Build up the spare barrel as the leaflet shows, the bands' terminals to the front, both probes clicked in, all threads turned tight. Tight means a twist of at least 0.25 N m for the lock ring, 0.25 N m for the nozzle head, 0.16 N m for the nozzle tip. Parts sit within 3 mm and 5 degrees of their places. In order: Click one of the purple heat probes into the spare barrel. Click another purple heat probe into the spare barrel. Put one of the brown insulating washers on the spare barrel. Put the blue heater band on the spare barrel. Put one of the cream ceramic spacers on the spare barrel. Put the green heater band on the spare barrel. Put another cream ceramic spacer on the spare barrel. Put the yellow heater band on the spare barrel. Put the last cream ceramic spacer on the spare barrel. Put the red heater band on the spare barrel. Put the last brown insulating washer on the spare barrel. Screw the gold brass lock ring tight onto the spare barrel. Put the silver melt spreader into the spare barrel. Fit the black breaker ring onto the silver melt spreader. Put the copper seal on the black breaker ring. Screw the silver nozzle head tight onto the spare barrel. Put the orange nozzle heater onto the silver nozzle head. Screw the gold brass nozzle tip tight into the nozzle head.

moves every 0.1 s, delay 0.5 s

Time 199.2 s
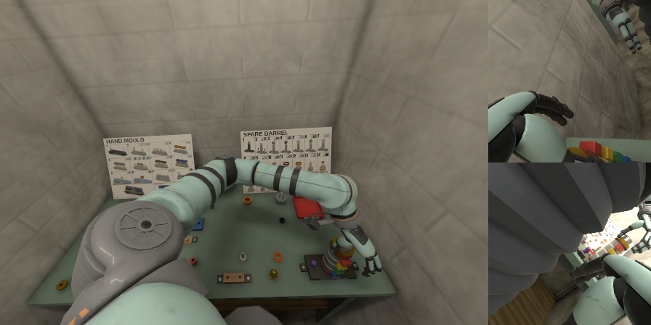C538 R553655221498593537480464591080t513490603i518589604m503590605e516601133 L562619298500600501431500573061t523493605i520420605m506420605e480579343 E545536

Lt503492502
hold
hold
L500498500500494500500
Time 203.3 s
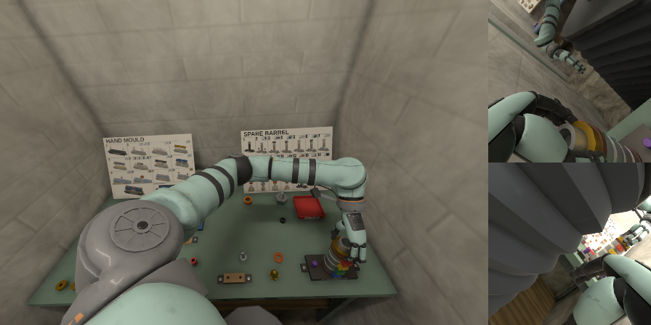C538 R553654220498593536480464591080t513490603i518589604m503590605e516601132 L561618304500600500487500599045t526489604i521433605m505431605e490576339 E545536

Lt490506500m500495500
Lt492503500i500497500
Lt495500500
Lt497500500
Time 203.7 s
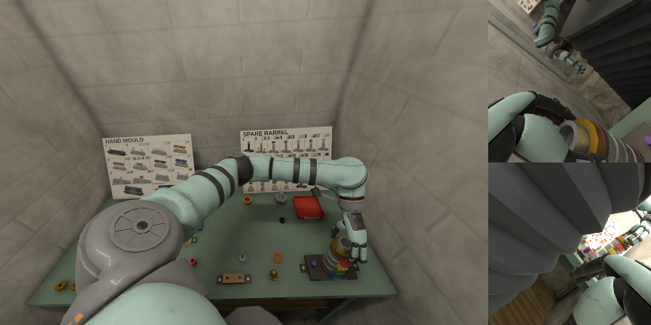C538 R553655220498593536480464591080t513490603i518589604m503590605e515601132 L561618304500600500487500599051t525493604i520430605m505429605e490576339 E545536

hold
hold
L493490500t499493500i500505500m500506500
L484482501t499487500i500511500m500511500
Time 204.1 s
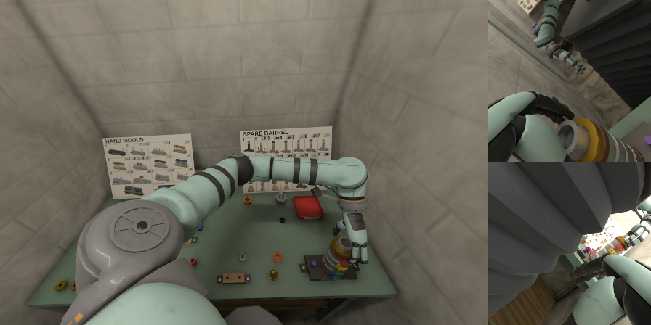C538 R553655220498593536480464591080t513490603i518589604m503590605e515601132 L561618304500600500487500599064t515499604i520422605m505423605e490576339 E545536

L469488503500501500500t500487500i500512500m500512500
L455498505500502500500t500488500i500511500m500512500
L449505506t501500500i500502500m500501500
L449509506499502501500t500495500i500502500m500502500
L449512506499503501500t500501500i500503500m500502500
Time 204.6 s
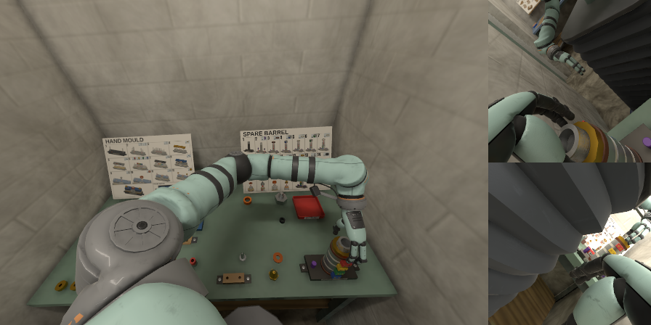C538 R553655220498593536480464591080t513490603i518589604m503590605e515601132 L559616304501600500487500599058t513496604i520425605m505426605e489575340 E545536

L450514505499503501500t500496500i500505500m500505500
L451515505t500496500i500505500m500504500
L451517505500502502500t500493499i500503499m500503499
L451518506500503501500t500499500i500502500m500501500
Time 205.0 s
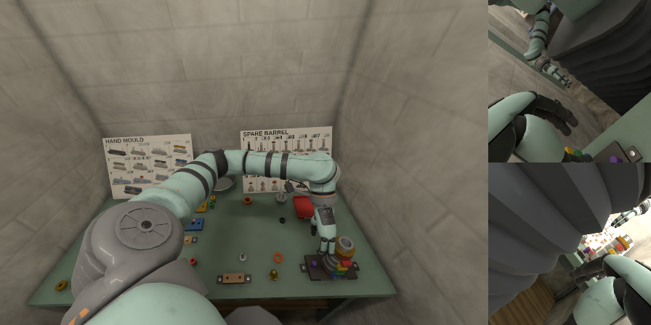C538 R553655220498593536480464591080t513490603i518589604m503590605e516601132 L540616306501600501489499599037t513485604i520436606m505436605e473574345 E545536

L452519505499503501500t500497500i500503500m500502500
L454521505t500492498i499505499m500505499
L456523505500502501500t499500500i500499500m500500501
L466522503t500502500i500498500m500498500
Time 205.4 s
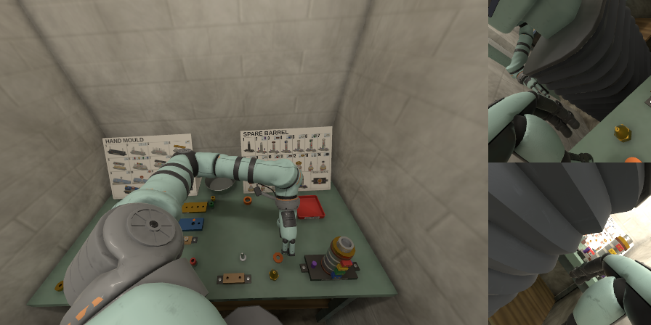C538 R553655220498593536480464591080t513490603i518589604m503590605e516601132 L519623309501600500492500600029t513482604i520440605m505441605e451575345 E545536

L478519502500502501500
L490511501m500499500
hold
hold
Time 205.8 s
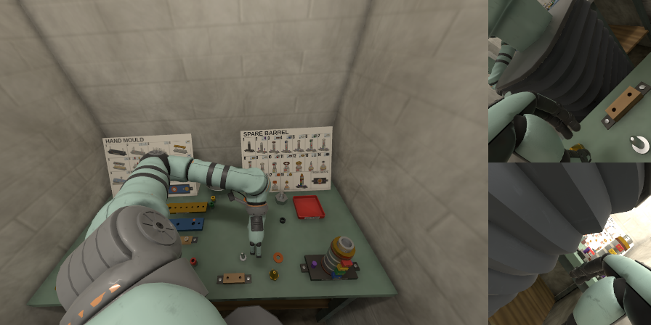C538 R553655220498593536480464591080t513490603i518589604m503590605e516601132 L498632311501600500495500600019t513476603i520444605m505444605e432573340 E545536

hold
hold
hold
hold
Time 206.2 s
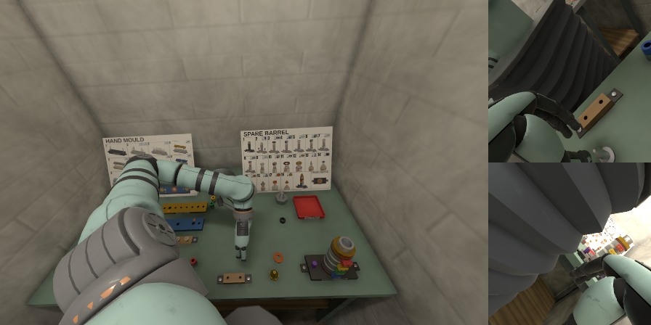C538 R553655220498593536480464591080t513490603i518589604m503590605e516601132 L490639312500600499498501600026t513479604i520442605m505441605e424573337 E545536

L501499500
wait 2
L500507499
L501516499
L501519500
L500519500
L500515500
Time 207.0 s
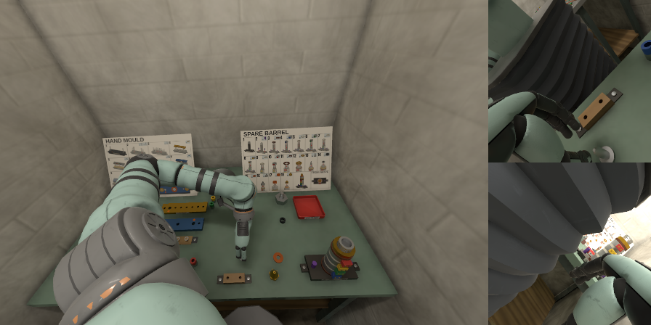C538 R553655220498593536480464591080t513490603i518589604m503590605e516601132 L490639312500600500498500600026t513480604i520442605m505441605e424573337 E545536

L500510499
L500504499
hold
hold
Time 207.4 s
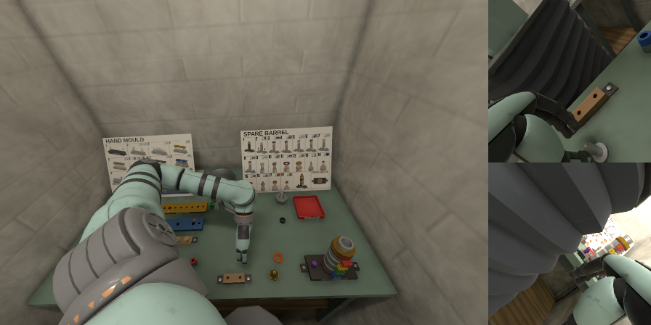C538 R553655220498593536480464591080t513490603i518589604m503590605e516601132 L490645312500600499498501600026t513480604i520442605m505441605e425577336 E545536

Lt500499500i500502500m500503500
Lt500496500i500504500m500505500
Li500504500m500505500
Li500504500m500505500
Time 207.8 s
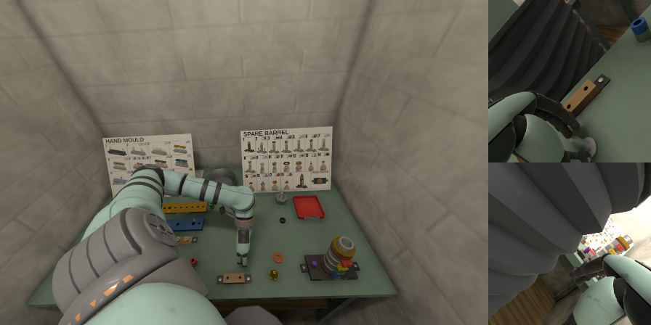C538 R553655220498593536480464591080t513490603i518589604m503590605e516601132 L490651312500600499498500600026t513480604i520442605m505441605e426581335 E545536

Lt500497500i500504500m500505500
Li500504500m500505500
Lt500497500i500505500m500505500
Lt500497500i500505500m500505500
Lt500497500i500505500m500505500
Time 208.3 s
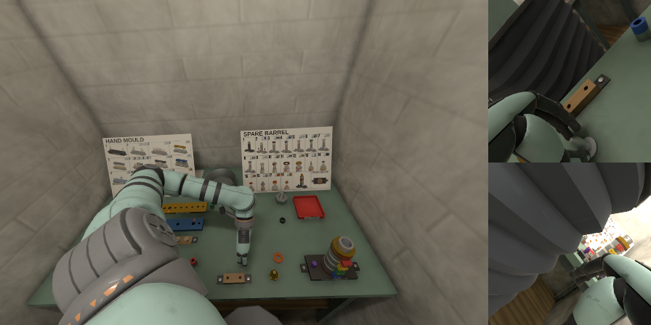C538 R553655220498593536480464591080t513490603i518589604m503590605e516601132 L490651312500600500498500600019t513477604i520445605m505446605e426580335 E545536

Lt500497501i500505500m500506500
Lt499502500i500505500m500500499
Lt500498499i500501499m500502498
Lt500493498i499502499m500503498
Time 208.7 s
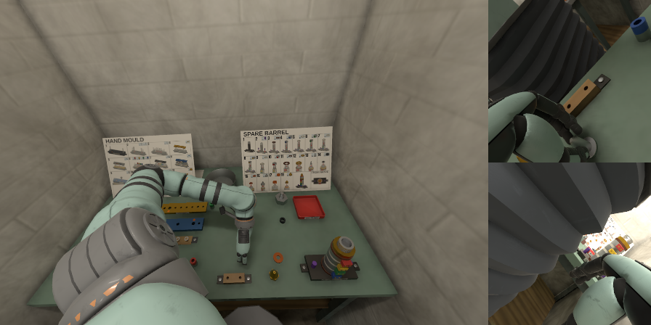C538 R553655220498593536480464591080t513490603i518589604m503590605e516601132 L490651312500600500498500600012t513474604i520449605m505451605e426580335 E545536

Lt501491498
Lt501493498i499501499m500502499
Li499503499
Lm500503499
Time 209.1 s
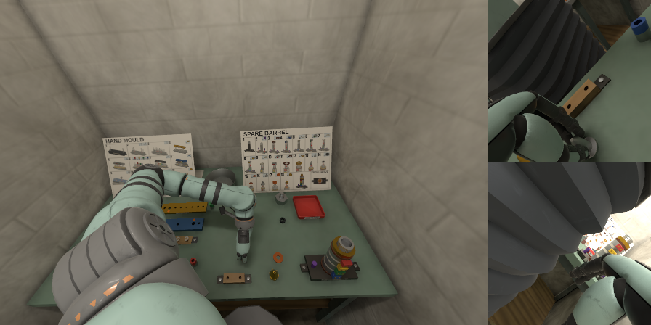C538 R553655220498593536480464591080t513490603i518589604m503590605e516601132 L490651312500600500498500600007t513474605i520454606m505455606e426580335 E545536

Lt500495499
hold
L501497500
L501485500
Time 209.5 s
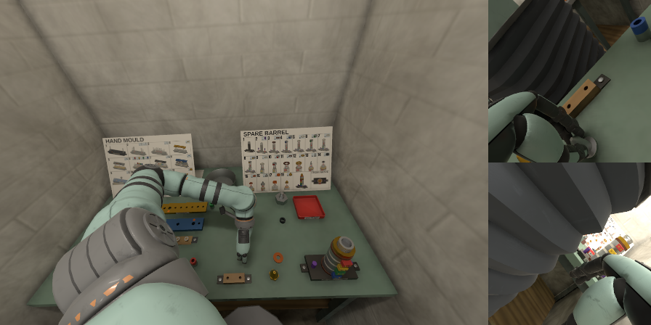C538 R553655220498593536480464591080t513490603i518589604m503590605e516601132 L490651312500600500498500600005t513472604i520454606m506455605e426580335 E545536

L503471499
L509460498500499500500t500493498
L517453497500498500500t500492498
L526453496500496500500i499504498
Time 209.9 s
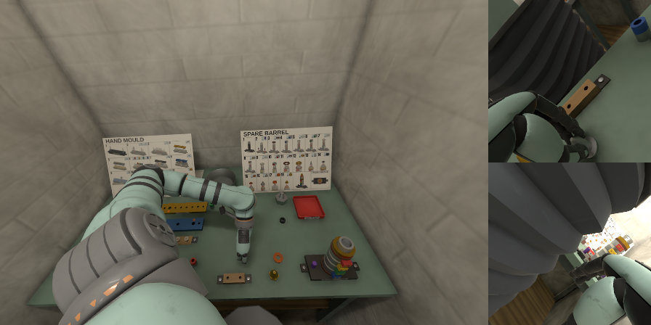C538 R553655220498593536480464591080t513490603i518589604m503590605e516601132 L490651312500600500498500600006t513473604i520454606m506456605e426580335 E545536

L534457496500495500500
L539462495499494500500
L542465495499493500500
L544468494500492500500
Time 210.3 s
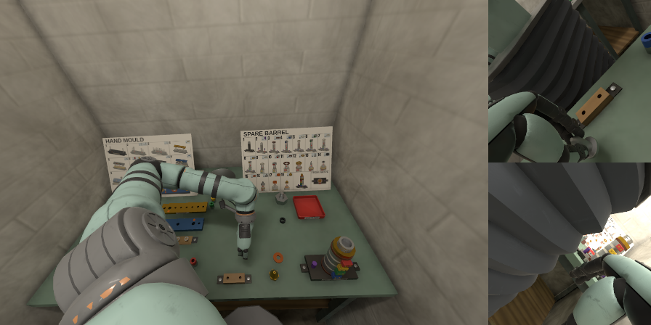C538 R553655220498593536480464591080t513490603i518589604m503590605e516601132 L492640312500600500497500600005t513473604i520454606m506456605e426574337 E545536

L546471493500491500500
L548475493500490499500
L549477493500490499500
L550480493500489499500
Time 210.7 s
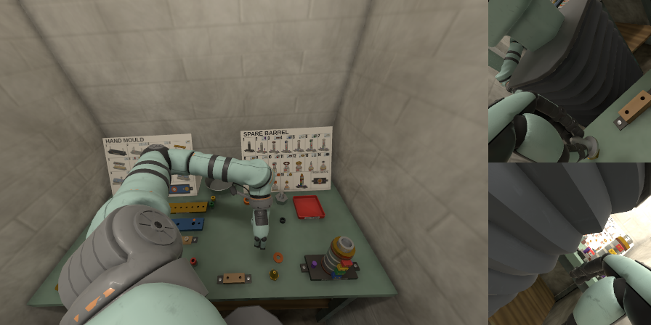C538 R553655220498593536480464591080t513490603i518589604m503590605e516601132 L506621310500600500490500599005t513472604i520454605m506456606e436569343 E545536

L551484493500488499500
L552488493500487499500
L551494493500487499500
L540503494501489499500
